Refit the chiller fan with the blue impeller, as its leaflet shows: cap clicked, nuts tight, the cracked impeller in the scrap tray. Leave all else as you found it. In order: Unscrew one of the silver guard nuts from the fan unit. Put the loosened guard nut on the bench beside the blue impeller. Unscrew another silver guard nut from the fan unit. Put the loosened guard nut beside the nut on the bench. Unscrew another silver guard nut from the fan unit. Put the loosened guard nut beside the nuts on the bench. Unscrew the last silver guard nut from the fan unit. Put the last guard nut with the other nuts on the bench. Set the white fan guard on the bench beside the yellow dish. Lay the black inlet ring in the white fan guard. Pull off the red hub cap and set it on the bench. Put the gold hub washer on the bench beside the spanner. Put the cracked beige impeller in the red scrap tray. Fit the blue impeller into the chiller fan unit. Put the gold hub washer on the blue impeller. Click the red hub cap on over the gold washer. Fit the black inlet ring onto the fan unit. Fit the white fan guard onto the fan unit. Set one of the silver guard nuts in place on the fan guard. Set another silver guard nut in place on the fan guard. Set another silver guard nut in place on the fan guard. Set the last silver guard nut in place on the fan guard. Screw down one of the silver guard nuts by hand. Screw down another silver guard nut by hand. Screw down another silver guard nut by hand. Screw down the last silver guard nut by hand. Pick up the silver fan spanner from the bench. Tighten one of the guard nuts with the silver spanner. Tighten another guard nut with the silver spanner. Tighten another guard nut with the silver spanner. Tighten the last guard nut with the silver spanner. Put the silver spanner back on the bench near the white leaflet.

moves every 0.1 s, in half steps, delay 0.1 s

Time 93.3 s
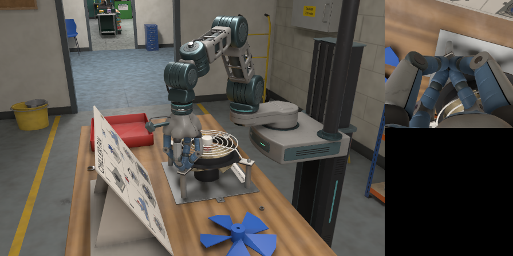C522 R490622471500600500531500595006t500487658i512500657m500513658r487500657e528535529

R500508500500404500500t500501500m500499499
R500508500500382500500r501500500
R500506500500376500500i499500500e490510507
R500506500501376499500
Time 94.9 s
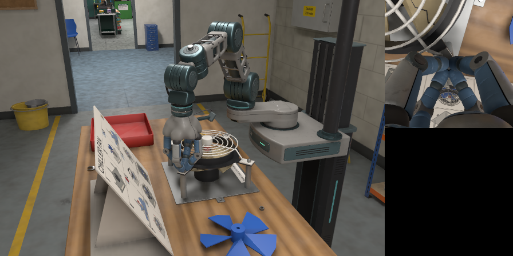C522 R490623471500600499490499400006t500487658i513500658m500512657r487500658e524540532

R501506499501374501500
R501506499501376499500
R500506500501376499500i497500499r503500499
R500506500500376500500
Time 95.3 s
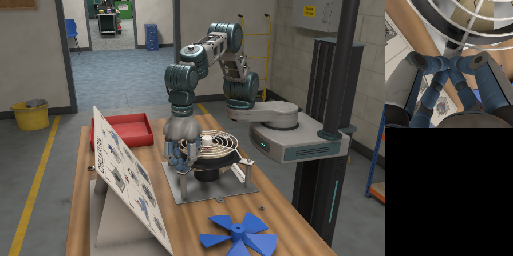C522 R490623471500600500564500423006t500487658i512500658m500512658r488500657e524540532

R500506500500376500500e497512506
R500506500500376500500m500496498
R500508500500376500500t500503499
R500508500500376500500
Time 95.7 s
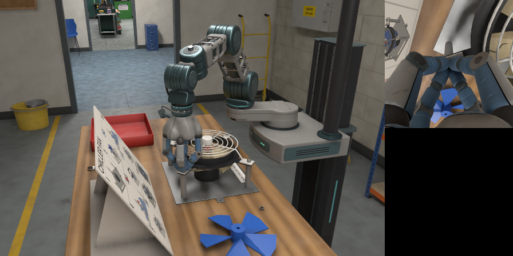C522 R490623471500600500599500513005t500488658i512500658m500512658r488500657e523542533

R500506500500384500500
R500506500500426500500
R500508500500472500500
R500508500500494500500
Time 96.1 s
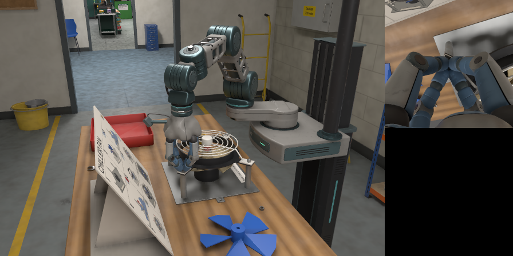C522 R490623471500600500571500571005t500488658i512500658m500512658r488500657e523543533

Rt500503498r503500499
hold
R500502500500524500500
R500490500500568500500t500503499m500496498
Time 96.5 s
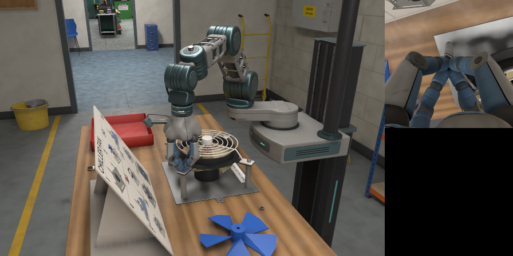C522 R490623471500600500571500570005t500488657i512500658m500512658r488500658e523542533

R500486500500600500500i497500499
R500490500500612500500t500501500i499500500m500498499r501500500
R500498500500612500500t500500501m500499500r500500499e499504499
R500500500500612500500t500499500i500500499m500501500r500500499
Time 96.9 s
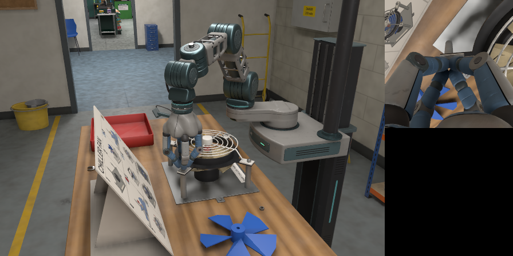C522 R490621471500600500600500505005t500488658i512500658m500512657r488500658e524541533

R500500500500614500500m500500499r500500499
R501500499500614500500m500500499r501500500
R501500499501612499500t500501500i499500500m500499500
R499500501499612499500
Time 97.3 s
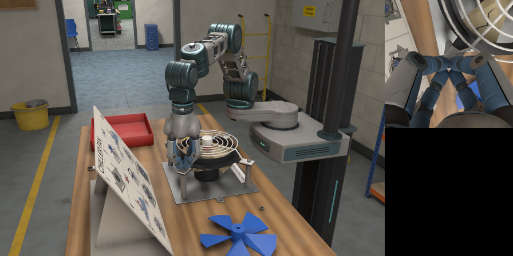C522 R490621471500600500563500423006t500487658i513500657m500513657r487500658e524540533

R499500501500612500500
R500500500500614500500
R501500499500614500500
R501500501500612500500
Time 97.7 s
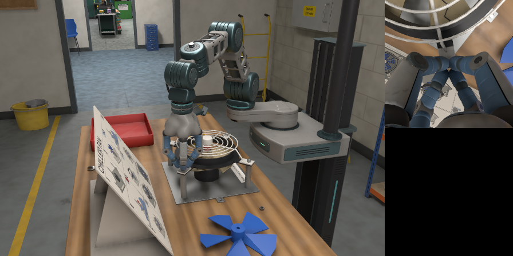C522 R490621471500600500485500401006t500488658i513500658m500513658r487500658e525539532

R499500501500612500500
R500500500500612500500
R500500500500614500500
R500500500499612499500e499500501
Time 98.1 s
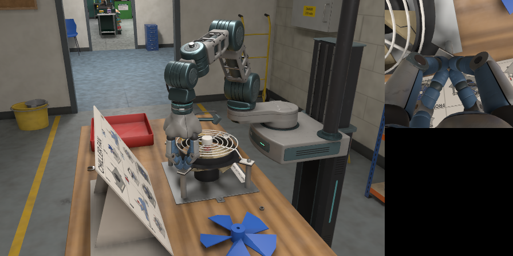C522 R490621471500600500423500436006t500488658i513500658m500513658r487500658e525538531

R500500500500612500500
R499500501500614500500
R500500500500614500500
R500500500500612500500
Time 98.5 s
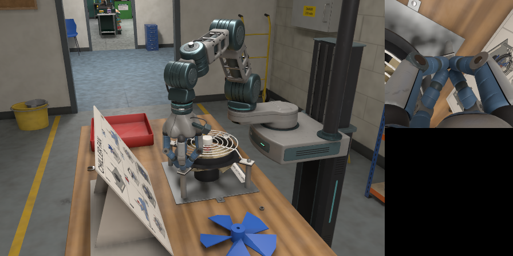C522 R490621471500600500403500525006t500488658i513500658m500513658r487500658e526537531

R500498500499612501500
R500498500499612501500
R501500501500612500500e500498500
R500500500500614500500
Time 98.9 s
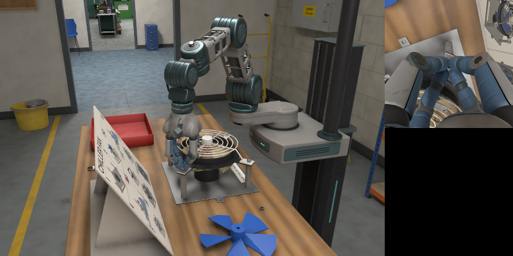C522 R490621471500600500452500588006t500488658i513500658m500513658r487500658e527536530

R499500501500614500500
R500500500500612500500
R500506500500588500500
R501516501500544500500
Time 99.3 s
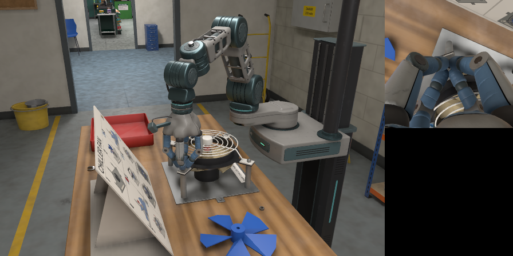C522 R490621471500600500527500596006t500488658i513500658m500513658r487500658e528535529

R501518501500484500500
R501510499500426500500
R500508500500390500500
R500508500500378500500
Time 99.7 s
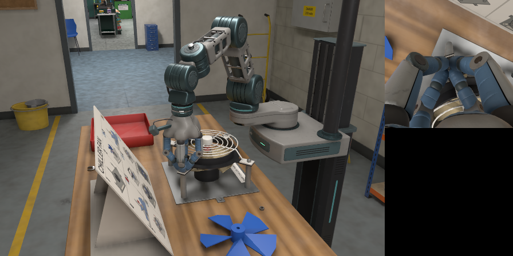C522 R490623471500600500488500599006t500488658i513500658m500513658r487500658e527535529

R500506500500376500500m500499499
R500506500503374500500t500501499i498500499
R500508500503374500500r502500499
R500508500500376500500e490512507
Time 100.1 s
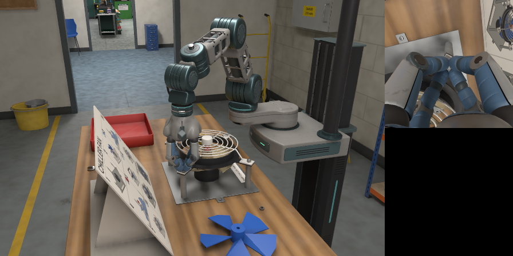C522 R490623471499600500414499552006t500488657i513500658m500513658r487500658e526537530

R500506500499376499500i498500499
R500506500501376499500m500498500
R500506500501376499500i497500499r503500499
R500506500500376500500
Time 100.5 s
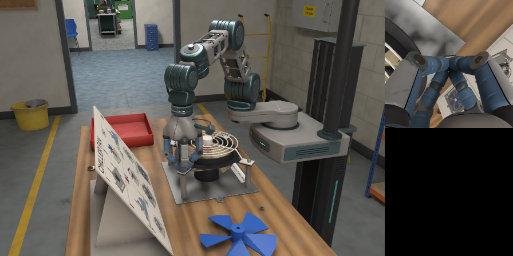C522 R490623471500600500403500477006t500488657i513500658m500513658r487500658e525538531

R500506500500376500500m500498499
R501506499500376500500
R500508500501376499500m500497499
R500506500500374500500
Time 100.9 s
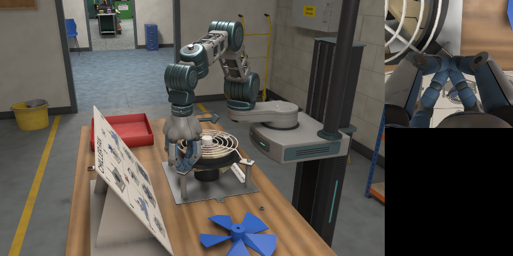C522 R490623471500600500468500405006t500488657i513500658m500512658r487500658e525539532

R501506499501374501500i497500498r504500498
R500506500501376501500e497512503
R500506500501376499500i496500498m500498498
R500506500501376499500r504500498
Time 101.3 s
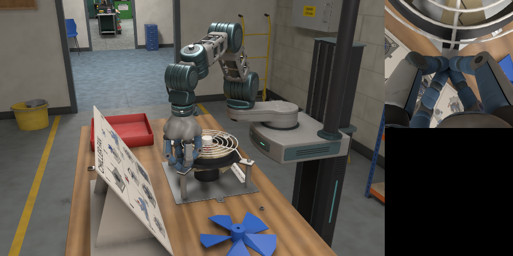C522 R490622471500600500545500411006t500487657i513500657m500512658r487500658e524540532

R500506500500376500500
R500506500500376500500t500502500m500497499
R500506500500376500500
R501506499500376500500
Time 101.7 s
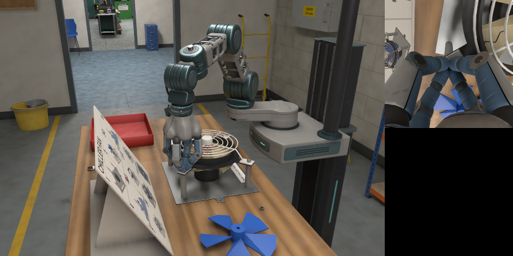C522 R490622471500600500600500490005t500488658i513500657m500512657r488500657e524541533

R501506499500376500500
R500508500500376500500t500502499
R500508500500402500500i495500499r504500499
R501506501500450500500
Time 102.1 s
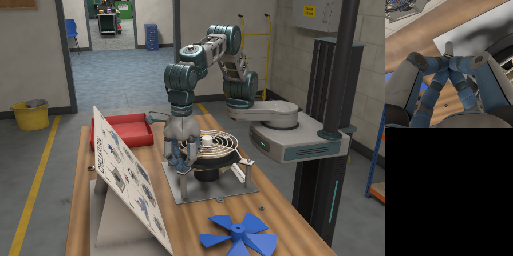C522 R490622471500600500575500567005t500488658i513500658m500512657r488500657e523542533

R500508500500484500500
R501508499
Ri495500498
R500506500500506500500e499508501
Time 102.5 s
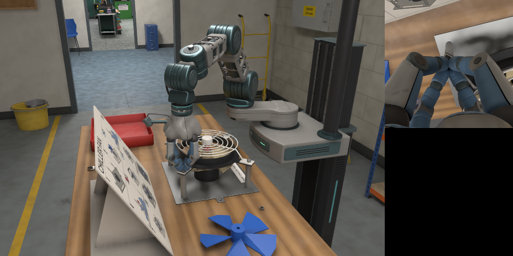C522 R490622471500600500570500571005t500488658i512500658m500512658r488500658e524542533

R500496500500544500500r504500498
R500488500501588499500t500502499i495500497
R501488499501608499500t500501499i496500497m500498499
R501494499500612500500t500500499i499500499m500499500r501500499
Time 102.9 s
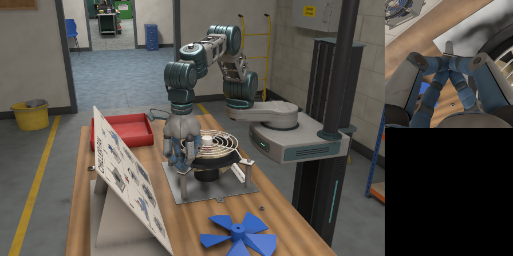C522 R490621471500600500597500526005t500488658i511500658m500512657r488500658e524542533

R501500501500614500500i501500500m500499500r500500499
R500500503500614500500t500500501m500499500r499500500
R500498500500612500500t500501500m500500499
R500500500500612500500t500501500r501500500e499502499
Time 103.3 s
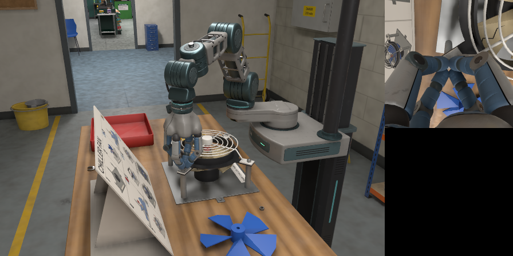C522 R490620471500600500589500455006t500487658i513500658m500512658r487500658e524540533

R500500500500612500500r501500500
R499500501500614500500m500499500
R500500500500614500500
R501500499500612500500
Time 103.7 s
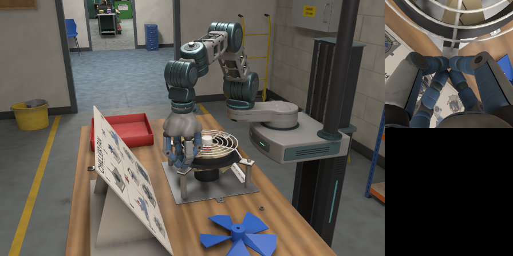C522 R490620471500600500526500404006t500488658i513500658m500513657r487500658e525540533

R500500500500612500500
R500500500499612499500
R500500500499612499500
R500500500500614500500
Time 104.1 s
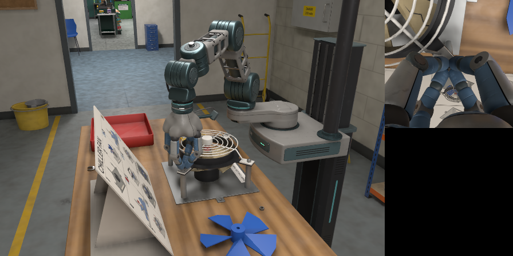C522 R490620471500600500438500421006t500488658i513500658m500513658r487500658e525538532

R500500500500614500500
R500500500500612500500e499500499
R499500501500612500500
R499500501500612500500
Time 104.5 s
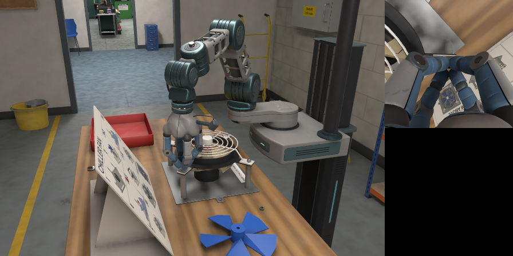C522 R490620471500600500400500493006t500488658i513500658m500513658r487500658e526537531

R500500500500612500500
R501500499500614500500
R500500503500614500500
R500498500499612501500
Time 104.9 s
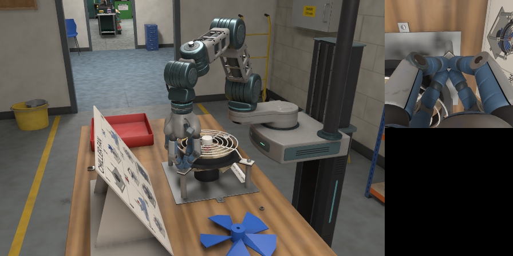C522 R490621471500600500428500570006t500488658i513500658m500513658r487500658e526536530

R500500500499612501500
R500500500500614500500
R500500500500614500500
R500502500500604500500e501500499
